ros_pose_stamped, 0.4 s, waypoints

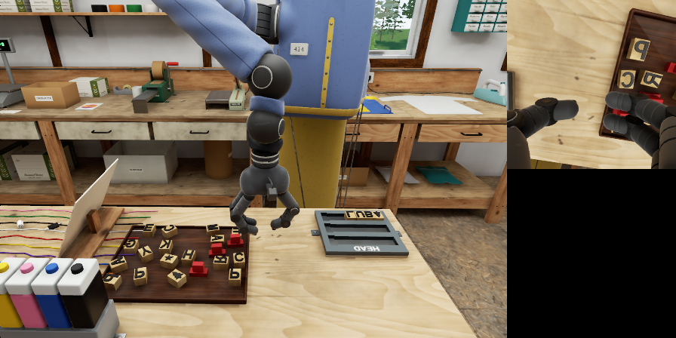R 757 -40 88, -1 0 -100, 36 -93 0, 31, tips 0 -28 159, 15 26 160, -15 26 160. Base. Camera 1360 93 554, -87 -23 -44, -25 97 0
pose: {position: {x: 0.7574, y: -0.0400, z: 0.0883}, orientation: {x: -0.983, y: -0.184, z: 0.004, w: 0.001}}
gripper: {position: 0.0315}
thumb: {thumb_x: 0.0000, thumb_y: -0.0277, thumb_z: 0.1589}
index: {index_x: 0.0152, index_y: 0.0261, index_z: 0.1604}
middle: {middle_x: -0.0152, middle_y: 0.0264, middle_z: 0.1604}
base: {forward: 0.0000, left: 0.0000, turn_left: 0.000}

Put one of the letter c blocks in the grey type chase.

pose: {position: {x: 0.8015, y: -0.0863, z: 0.0645}, orientation: {x: -0.981, y: -0.193, z: 0.003, w: -0.003}}
gripper: {position: 0.0316}
thumb: {thumb_x: 0.0000, thumb_y: -0.0278, thumb_z: 0.1588}
index: {index_x: 0.0152, index_y: 0.0262, index_z: 0.1603}
middle: {middle_x: -0.0152, middle_y: 0.0265, middle_z: 0.1603}
base: {forward: 0.0000, left: 0.0001, turn_left: 0.000}
